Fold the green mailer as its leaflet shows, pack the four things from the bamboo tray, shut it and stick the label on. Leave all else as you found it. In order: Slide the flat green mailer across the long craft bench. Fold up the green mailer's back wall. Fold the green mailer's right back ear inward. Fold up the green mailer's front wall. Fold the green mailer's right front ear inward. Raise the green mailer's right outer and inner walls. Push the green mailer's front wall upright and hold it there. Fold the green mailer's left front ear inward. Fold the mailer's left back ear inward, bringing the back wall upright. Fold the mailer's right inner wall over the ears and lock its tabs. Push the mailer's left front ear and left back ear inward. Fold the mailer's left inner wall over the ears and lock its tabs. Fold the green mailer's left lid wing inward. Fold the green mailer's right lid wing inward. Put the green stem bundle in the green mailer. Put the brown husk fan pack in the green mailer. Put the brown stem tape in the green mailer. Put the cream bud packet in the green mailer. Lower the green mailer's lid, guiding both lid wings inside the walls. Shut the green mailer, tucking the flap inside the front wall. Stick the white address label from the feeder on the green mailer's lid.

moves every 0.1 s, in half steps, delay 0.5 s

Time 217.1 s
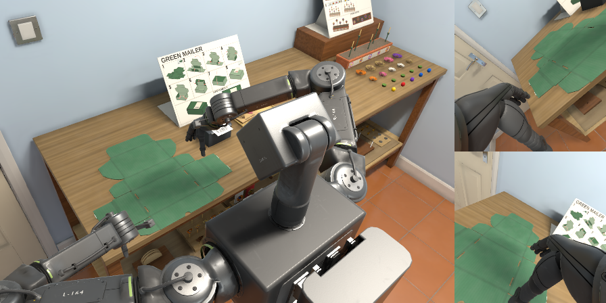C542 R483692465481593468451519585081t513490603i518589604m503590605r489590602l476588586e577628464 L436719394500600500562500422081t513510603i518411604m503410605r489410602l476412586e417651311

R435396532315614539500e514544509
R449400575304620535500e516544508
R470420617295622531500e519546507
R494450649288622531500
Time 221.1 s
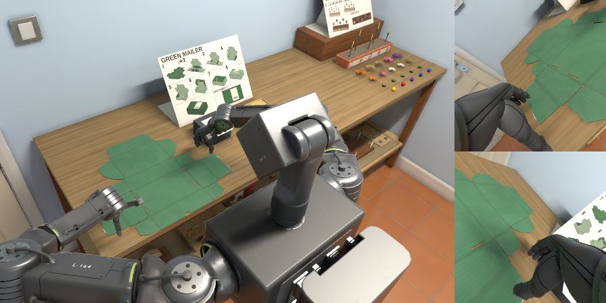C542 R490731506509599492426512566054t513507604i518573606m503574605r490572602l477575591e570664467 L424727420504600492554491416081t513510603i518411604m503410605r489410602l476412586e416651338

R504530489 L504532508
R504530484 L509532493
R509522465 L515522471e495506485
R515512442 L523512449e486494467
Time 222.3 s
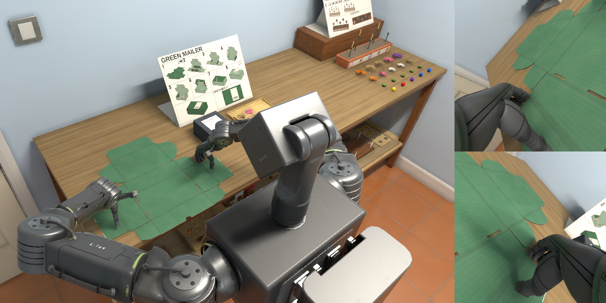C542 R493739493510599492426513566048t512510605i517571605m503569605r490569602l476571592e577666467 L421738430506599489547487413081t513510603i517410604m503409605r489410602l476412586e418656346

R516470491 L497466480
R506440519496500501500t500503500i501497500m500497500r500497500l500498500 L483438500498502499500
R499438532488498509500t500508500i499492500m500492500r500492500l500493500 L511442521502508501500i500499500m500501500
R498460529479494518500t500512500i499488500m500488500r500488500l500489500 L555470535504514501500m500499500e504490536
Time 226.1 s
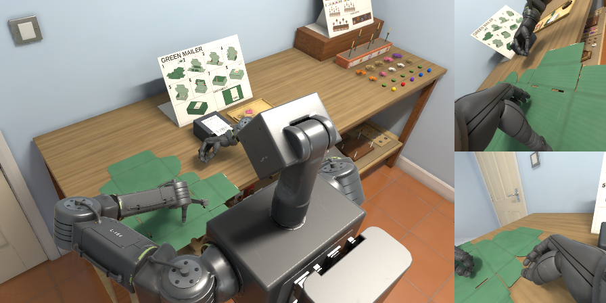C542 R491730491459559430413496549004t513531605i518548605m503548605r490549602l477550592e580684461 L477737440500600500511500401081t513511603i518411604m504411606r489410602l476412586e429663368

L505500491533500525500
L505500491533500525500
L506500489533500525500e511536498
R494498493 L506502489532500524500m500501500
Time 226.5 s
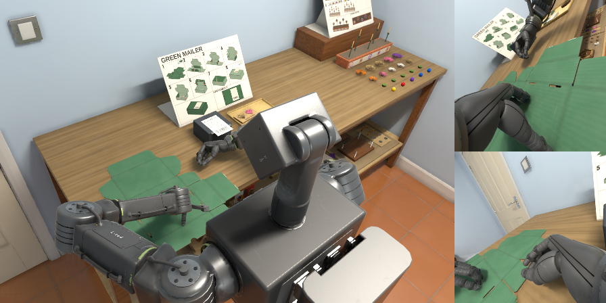C542 R489732490454541422413498550004t513531605i518548605m503548605r490549602l477550592e572690458 L476740440496600505510506401081t513511603i518411604m504410606r489410602l476412586e429666367

R464500470 L505502493524500517500
R430502442 Lt500499501
R402504424 L499502497
R397504420 L496502499500500500500t501498501m501501500
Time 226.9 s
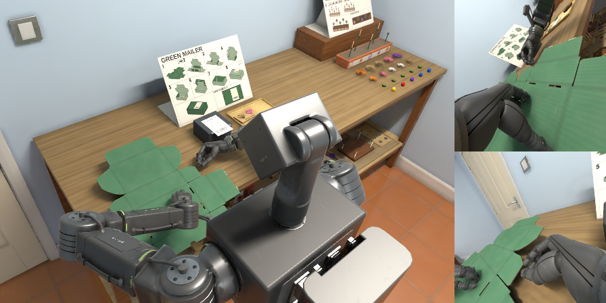C542 R489732490454541421413498550004t513531605i518548605m503548605r490549602l477550592e571690458 L477739439480595525507527404081t513511603i518411604m503409605r489410602l476412586e430674366

R426502441503500499500 L496504501490500492500
R461498467507498498500 L494504504480500484500m501502500
R488496487510496497500 L493506506472500477500
R499496496510496497500 L491506507467500475500e490462505
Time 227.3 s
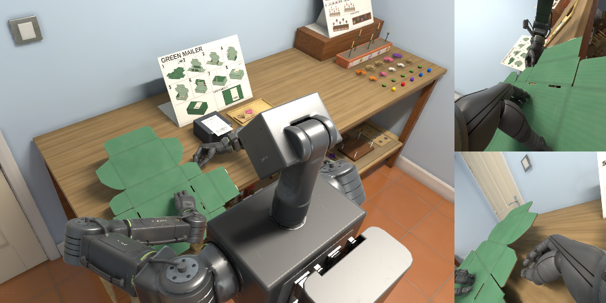C542 R482732484454541421413498550004t513531605i518548605m503548605r490549602l477550592e569692456 L478738439471589536504539408081t512511603i518411604m503410605r489410602l476412586e431677366

R501496498510496497500 L491508507465500472500e491460507
R501494496510496495500t500499500 L492508505465500472500e494460511
R503488491515490493500 L493510506464500472500m501503502e499462515
R507482486522484491500t504498500 L494512504465500474500t500501500m501503503e503468516
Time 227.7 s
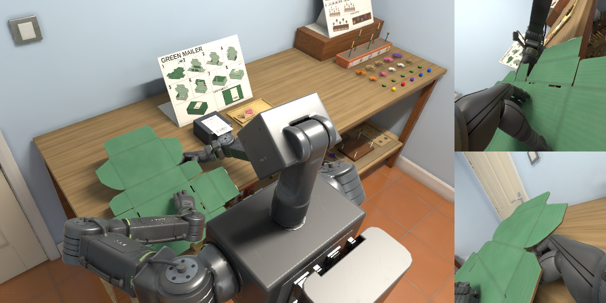C542 R470733475455543422413498549004t513531605i518548605m503548605r490548602l477550592e566694455 L477739439476592530506533406081t513511603i518411604m503410604r489410602l476412586e430674366

R511480481527480491500 L497512503473500480500e503474514
R515478476529478491500t509496502 Le505490510
R517480470526474493500t511497502 L501512496489500494500m502503503
R518482468525472494500t513497502
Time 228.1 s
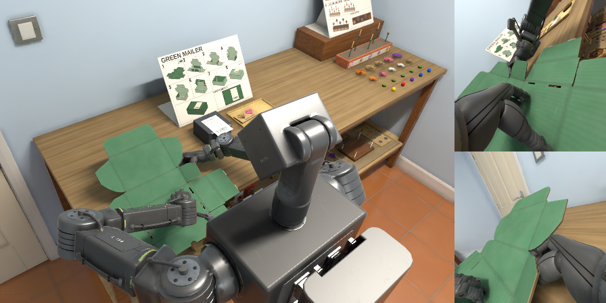C542 R470733475457547423412497547003t509532604i518548605m503548605r490548602l477550592e566693455 L477739439488598515509516402081t513510603i518411604m503409603r489410602l476412586e429669366

R519486466524472494500t514497502 L499508496m500499502
R519488466521472495500t513497501 Lm500497501
R513492475514480497500t511496501
R508498490505490498500t509496501 Lm499495501
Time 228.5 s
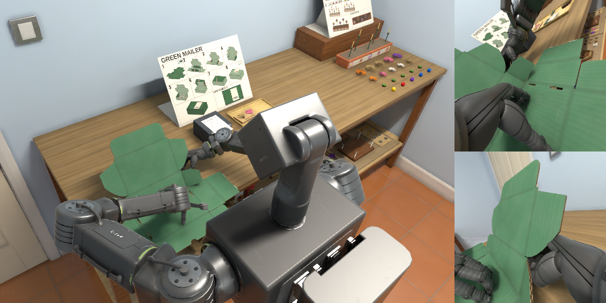C542 R472731473467559427408495538003t505532603i518548606m503548605r490548602l477550592e569689458 L476739440500600502510502401081t513511603i518411604m504412605r489410602l476412586e429665368

R497504514494506500500t506495502 Lm499495500
R489510536484518503500t505493502 Lm499494500
R489516553480524503500t502493502 Lm498493500
R496520563480524501500t499494501 Lm498493500
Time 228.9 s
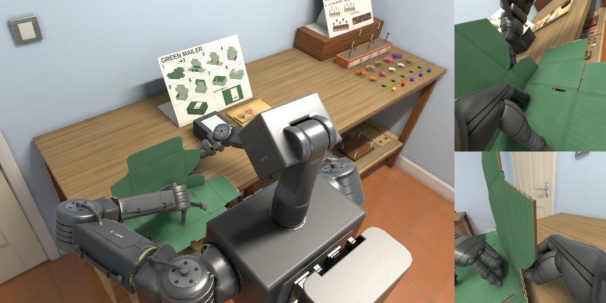C542 R476729468481572433402493520002t515533604i518548605m503548605r490548602l477550592e572685460 L476739440500600501510501401081t513511603i518411604m505414606r489410602l476412586e429664368

R513522564485520501500t498494501e474502495 Lm498493500
R528518563494514500500t496496501 Lm498492499
R541508558510504497500t496498500
R548496550524494494500t495501500 Lm498491499
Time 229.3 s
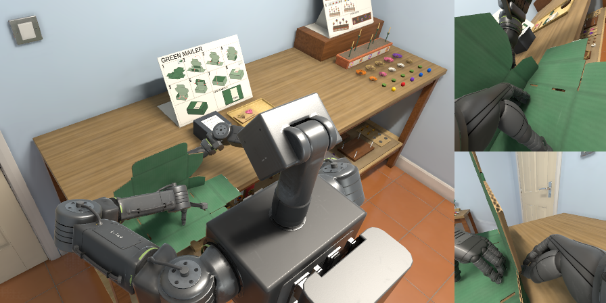C542 R476729470480570431403494522003t520532604i518548605m503548605r490548602l477550592e570686460 L477739440500600501510501401081t513511603i518411604m505414606r489410602l476412586e429664368

R553486543532486493500t497504499
R555482537535482492500t498504499
R555480535536480490500
R556482533536482490500
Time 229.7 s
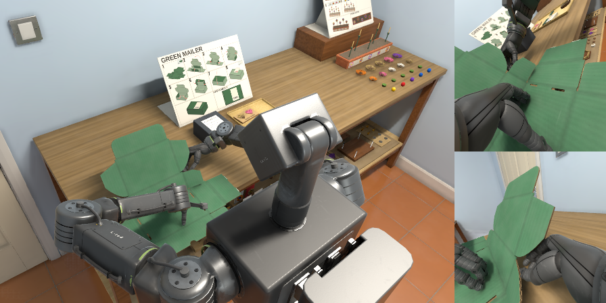C542 R477732481471563428406495534009t517527606i518548605m503548605r490548602l477550592e566686459 L477739440501600501510501400081t513511603i518411604m504411606r489410602l476412586e429665368

R551482519536480494500
R544482503537478499500 L498506499m499496500
R540482489535476502500 L492492497494508500500m499497500
R538484484535476502500e556478504 L488480493489518500500
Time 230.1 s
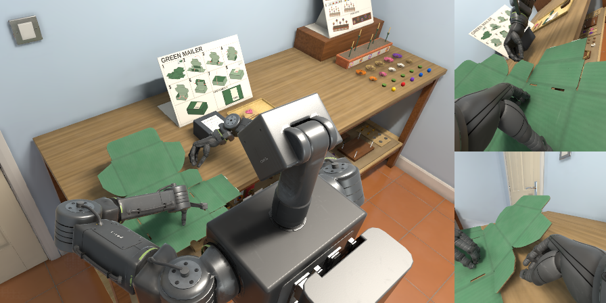C542 R485731488477575437404494527006t513529605i518548605m503548605r490548602l477550592e569683461 L477739440501600501510501401081t513511603i518411604m503409605r489410602l476412586e429665368

R538484482533476502500 L482474491487528502500m499499500
R539482480533476502500 L479476488489536502500m501503500
R541482481533476502500 L476484485489540502500m501504500
R539482480535476504500 L471488485489542502500
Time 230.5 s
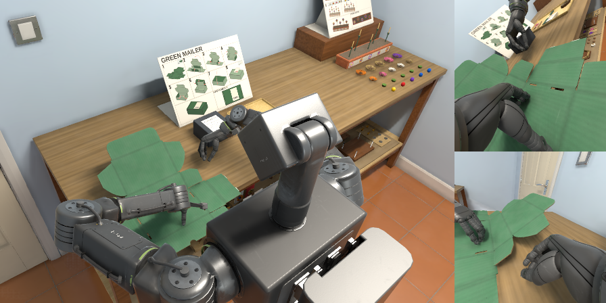C542 R495728493488589455401493512005t513530605i518548605m503548605r490548602l477550592e579678463 L476739440501600500510500400081t513511603i518411604m503408605r489410602l476412586e429664368

R538484482535476504500 L471492487489540502500
R538484482535476502500 L470492489489540502500m500501500
R539484480533476502500 L470494489494540500500e498476495
R537486481532476501500 L470496489498542499500e492496486
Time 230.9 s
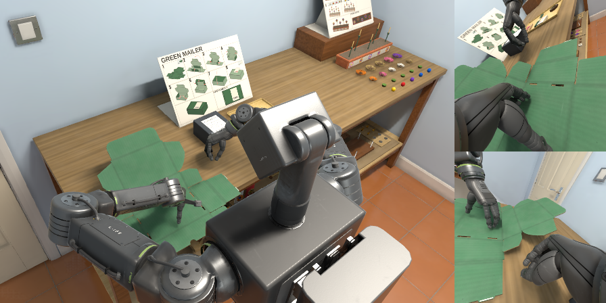C542 R502726491492596473401490497005t513530605i518548605m503548605r490548602l477550592e590674463 L473736438499600494493494400081t513511603i518411604m503408605r489410602l476412586e427656367

R526490486523482502500 L469500486504542495500
L469502486507542494500
L470506489509542493500
L472506490511542493500
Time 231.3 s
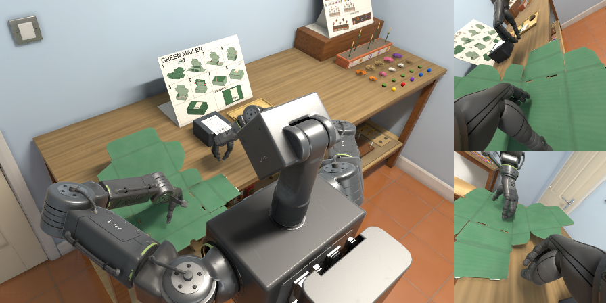C542 R508724489492599491402491483005t513530605i518548605m503548605r490548602l477550592e597672462 L469735436496599488472487405081t513511603i518411604m503410605r489410602l476412586e427649367

L472508490512540491500
L474508490511538493500
L479514492508528495500
L489520496
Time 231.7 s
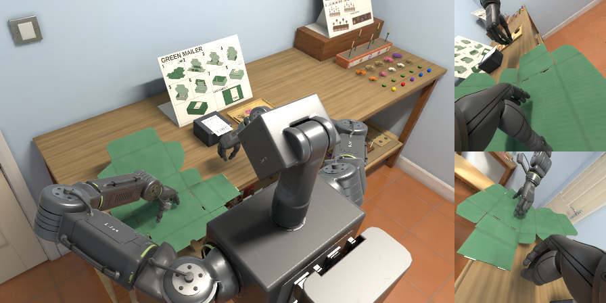C542 R513722488491600505405493471005t513530605i518548605m503548605r490548602l477550592e603670460 L464735435495599490449489415081t513511603i518411604m503410605r489410602l476412586e425650363

L497524497e505520504
L501524498e506514507
L501518498e505508508
hold
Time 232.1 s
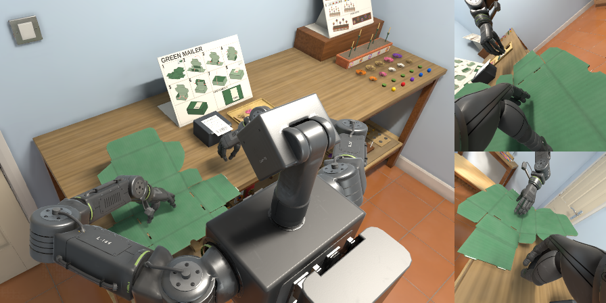C542 R513722488491600505405493470005t513530605i518548605m503548605r490548602l477550592e603670460 L459736434498600497430496428081t513511603i518411604m503410605r489410602l476412586e422659357

hold
hold
Lm500500502
hold
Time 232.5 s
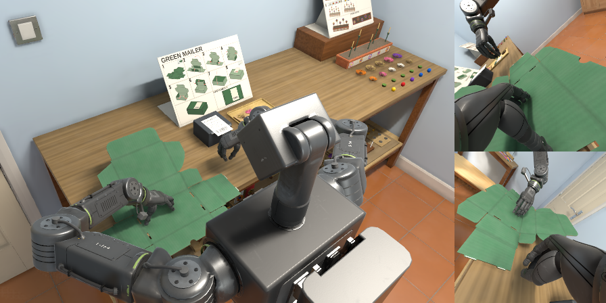C542 R513722488491600505405493471005t513530605i518548605m503548605r490548602l477550592e603670460 L458739434499600499425499433081t513511603i518411604m503411605r489410602l476412586e422663356

R501498498
Ri500501500
Rt512505499i500508501m500505502r500501500 Lm499500502
Rt531517492i502538499m499522504r499513503l499504500
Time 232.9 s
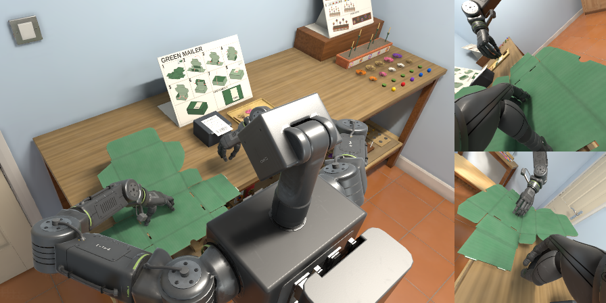C542 R513722487491600505405493470005t513530605i518548605m503548605r490548602l477550592e603670460 L457740434500600501426500433081t513511603i518411604m504410604r489410602l476412586e422664355

Rt539531480i504559487m499555499r497537502l495515500 Lm499500502
Rt529540469i504554480m500564488r496555491l490535494
Rt505542464i503536477m501554476r497553481l491542485
Rt494529474i501517485m501526482r499533482l494533482
Rt490514489i500507493m501512489l498518486
Rt493504499i500503497m500505495r500507493l501508493
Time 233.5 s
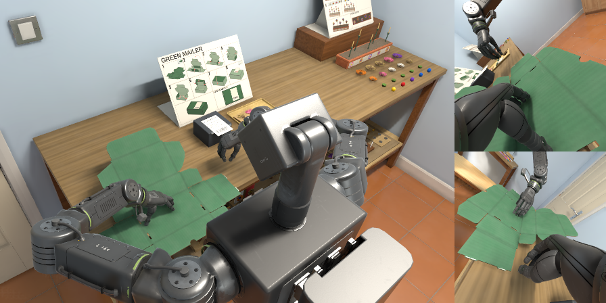C542 R513722487491600505405493471015t535540601i519571607m503562609r489556605l476552592e603670460 L457739434500600501426501433081t513511603i518411604m504410605r489410602l476412586e422664355

R497508501t496501500m500503497r500505494l501504496
R489544513t498501500
R478584524501498503500
R474608531501498504500 Lm499499501
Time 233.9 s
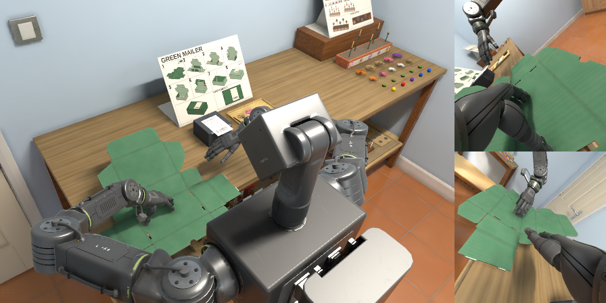C542 R513722487491600505405493471024t551585563i522619583m503625590r485615588l466597578e603670460 L457739434500600501426501433081t513511603i518411604m504411605r489410602l476412586e422664355

R472608530502498507500
R473588522500498506500t501500500e446544497
R473568509500498506500 Lm498499501
R467544492497496509500
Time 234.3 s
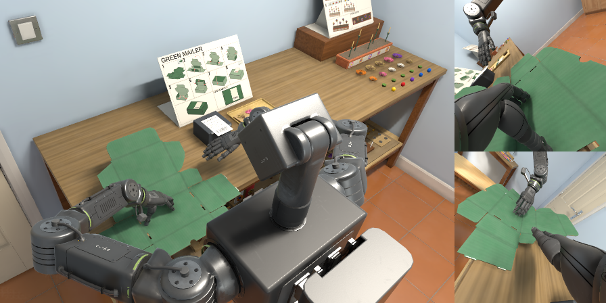C542 R512724488491600505405493471025t546587563i522621581m503629586r485621582l467602572e602671460 L457739434500600501426501433081t513511603i518411604m504410605r489410602l476412586e422664355

R462526475493496512500
R468506465491496512500t499501500
R482490462493498512500
R496472458496500511500
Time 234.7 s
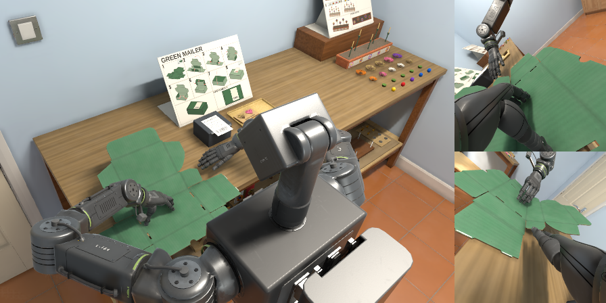C542 R507743493488599504406490469025t547587563i522621581m503629586r485621582l467603572e591681460 L457739434500600501426501433081t513511603i518411604m504410605r489410602l476412586e422664355

R504460455498500510500
R498454446505506504500
R486454439513510498500
R469464440518508496500
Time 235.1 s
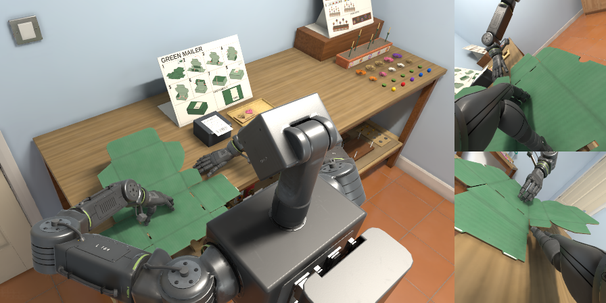C542 R501747489482598500407482467025t547587563i522621581m503629586r485621582l467603572e588685459 L457739434500600501425501433081t513511603i518411604m504410605r489410602l476412586e422664355

R456476446523500496500
R448494455527494497500i502501498e467490514
R442510466530492498500
R443524475537494503500m502501498
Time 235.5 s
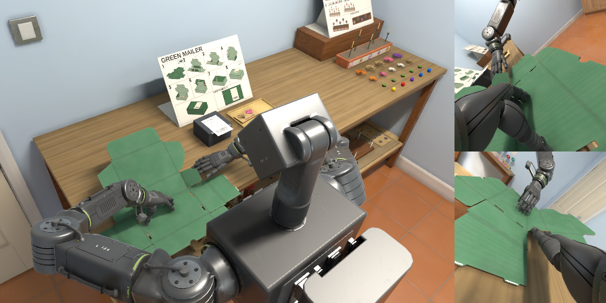C542 R501741482477597500408478468024t547587562i522620582m503629586r485621582l467603572e594683459 L457739434500600501425501433081t513511603i518411604m503410605r489410602l476412586e422664355

R447530483540496508500
R464524489529498508500i499500500m502501499
R485510494513500505500m501500500
R516488497494502500500
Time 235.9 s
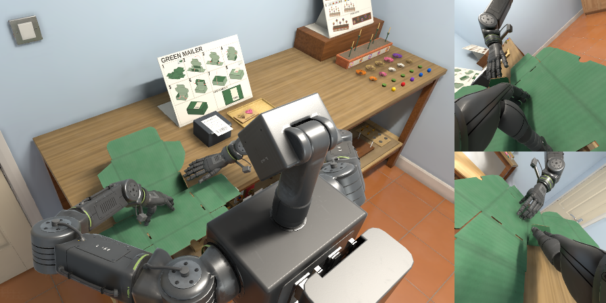C542 R494737473480597515406486468024t547587562i523620581m502628587r485621582l467603572e592679461 L457739434500600501425501433081t513511603i518411604m503410605r489410602l476412586e422664355

R542472496479506492500
R560464492473508488500
R568464489471510485500m500499501
R572472484473514480500m500500501
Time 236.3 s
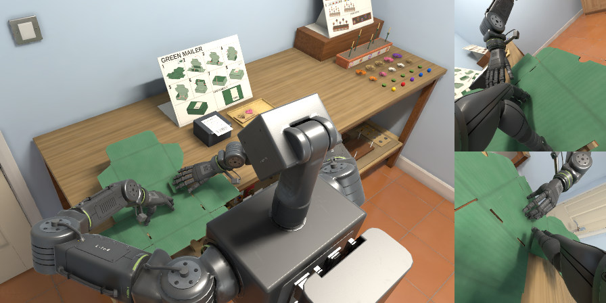C542 R486741471477592532408490463025t547587562i523620581m504629585r485621582l467603572e588682460 L457739434500600501425501433081t513511603i518411604m503410605r489410602l476412586e422664355

R573476482477516477500
R573480480478518473500m499500500
R572484473480518473500m499500499
R559502443483520487500m500500499
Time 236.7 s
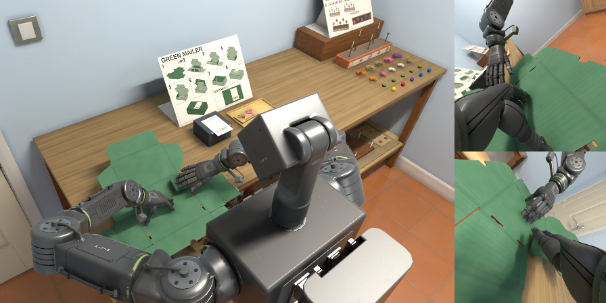C542 R491737470480594526406489467025t547587562i522620581m504629585r485621582l467603572e592679461 L457739434500600501425501433081t513511603i518411604m503410605r489410602l476412586e422664355

R545520408486522503500
R534534378488524515500
R527536367489524519500
R526536365488524521500
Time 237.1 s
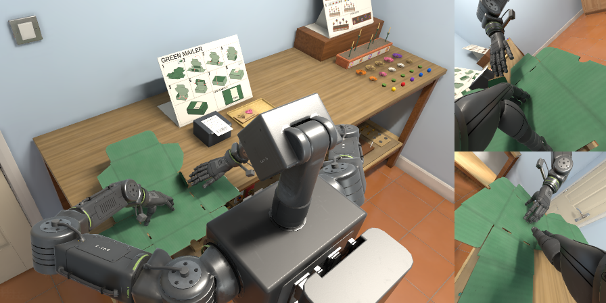C542 R503733466493599513403497476025t547587562i522620581m504629586r485621582l467603572e600674460 L457739434500600501425501433081t513511603i518411604m503410605r489410602l476412586e422664355

R524536364488524521500m500500501
R522536363488524521500
R521536367488524521500
R516536380490526522500e525576431
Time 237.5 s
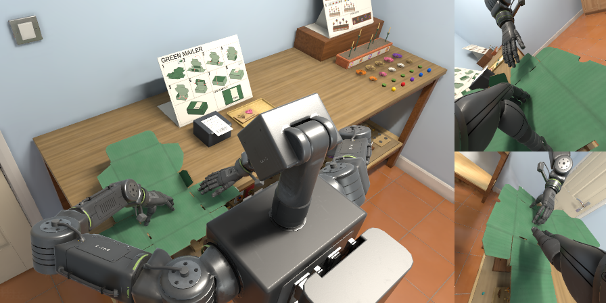C542 R513736450495600505401496491025t547587562i522620581m504629585r485621582l467603572e610675455 L457739434500600501425501433081t513511603i518411604m503410605r489410602l476412586e422664355

R511540395495526519500m500500499e520578422
R501550415504532518500e512588409
R493560431511536517500m500500499e504594391
R489568443515540516500
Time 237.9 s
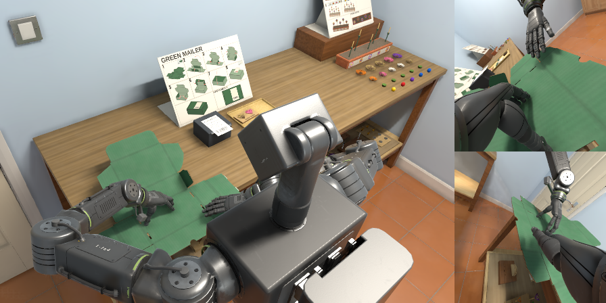C542 R516742427483599500402483506025t547587562i522620581m504629586r485621582l467603572e616686446 L457739434500600501425501433081t513511603i518411604m503410605r489410602l476412586e422664355

R486568450516540514500
R489550466512528509500
R494526483507516505500
hold
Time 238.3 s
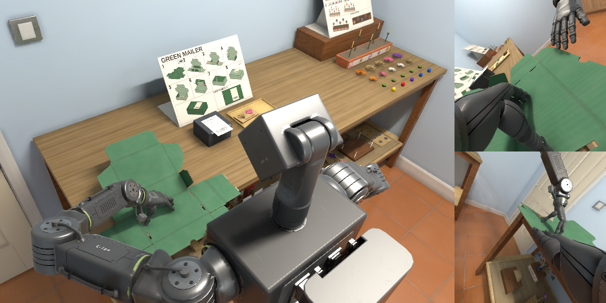C542 R518749411473596500406474520025t547587562i522620581m504629586r485621582l467603572e619696436 L457739434500600501425501433081t513511603i518411604m503410605r489410602l476412586e422664355

hold
hold
hold
hold
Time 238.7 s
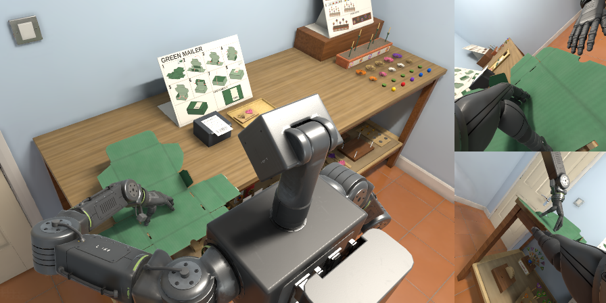C542 R515760402467593515415463539025t547587562i522620581m504629585r485621582l467603572e618711414 L457739434500600501425501433081t513511603i518411604m503410605r489410602l476412586e422664355

Lm499500501
R501502503
R501502504
hold
R501500503
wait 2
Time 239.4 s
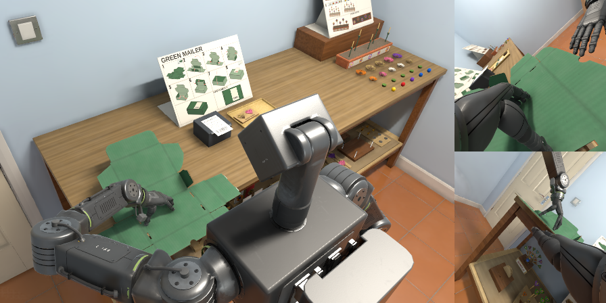C542 R515760402466593516416463540025t547587562i522620581m504629585r485621582l467603572e618711414 L457739434500600501425501433081t513511603i518411604m503410605r489410602l476412586e422664355

R475500521
R454496538
R455478537
R473456522 Lm499501500
R489440513e492492527
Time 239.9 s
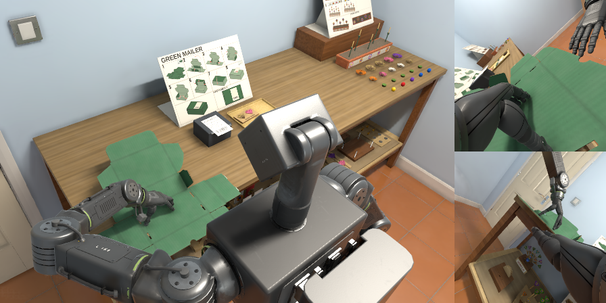C542 R515760402466593516416463540025t547587562i522620581m504629585r485621582l467603572e618711414 L457739434500600501425501433081t513511603i518411604m503410605r489410602l476412586e422664355

R491436514
R484438522
R476444530m499501499r499502498 Lm499501502
R468454540r499503498 Lt500499500
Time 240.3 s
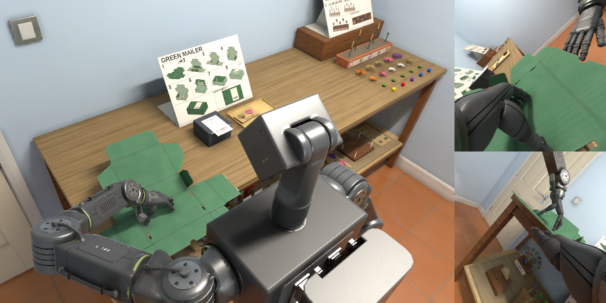C542 R509759407467593516416463540025t547587562i522620581m504629585r485621582l467603572e614713416 L457739434500600501425501433081t513511603i518411604m504410605r489410602l476412586e422664355

R464466546r499503497 Lm500501503
R459480553 Lm502502503
R459490553m499504497r499505494 Lm502503503
R470496540m499505496r499506492
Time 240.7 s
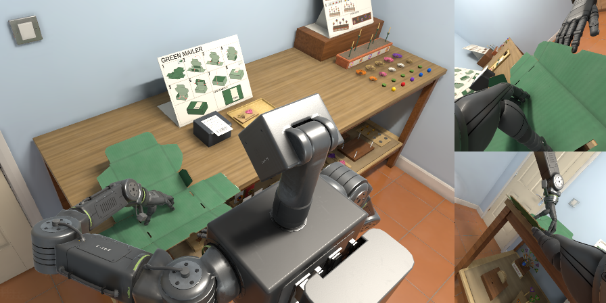C542 R506747410467593516416463540024t547587562i522620581m504627587r486619584l467603572e611712422 L457739434500600501426501433081t513511603i518411604m502410604r489410602l476412586e422664355

R487498517m498505494 Lm503504502
R521504482m498506493r498505493e519494494
R553508455500498500500m498504495e544486484 Lm504506502
R573510457496488494500m498503496
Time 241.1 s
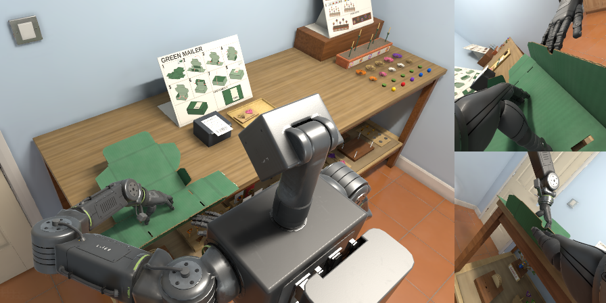C542 R500744418467593516416463540023t547587562i522620581m504625589r486618587l467603572e607712427 L457739434500600501426501433081t513510603i518411604m500408605r489410602l476412586e422664355

R582508475491476490500m498500500r500501498 Lm505507502
R582506496488466487500m498500499r501500499
R581504511487462484500m500499500r501500500 Lm506508502
R581502530485462482500m501499501r501500500
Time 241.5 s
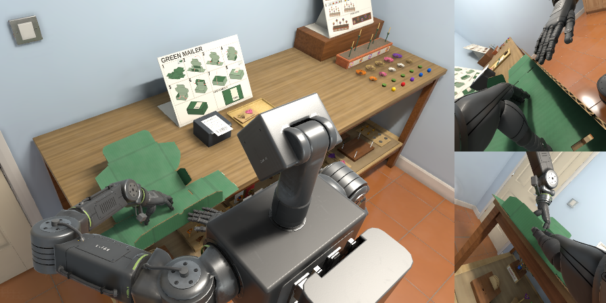C542 R501744419466593516416463539025t547587562i522620581m505629586r485621583l467603572e606712428 L457740434500600501426501433081t513510603i518411604m500408605r489410602l476412586e422664355

R583500547486462480500r500500499 Lm506508501
R588498568487462478500
R590496580489464477500r500500499 Lm507509502
R582492583490468479500r500500499
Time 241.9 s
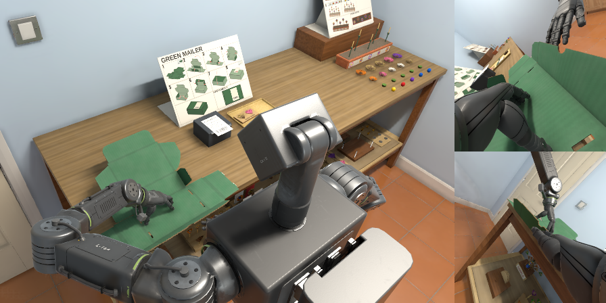C542 R516745415471595506408470526025t547587562i522620581m502630584r485620584l467603572e619698434 L457740434500600501426501433081t513510603i518411604m501408605r489410602l476412586e422664355

R571492579492474482500r499504496
R557492570493478485500r499504495
R538494546 Lm504509502
hold
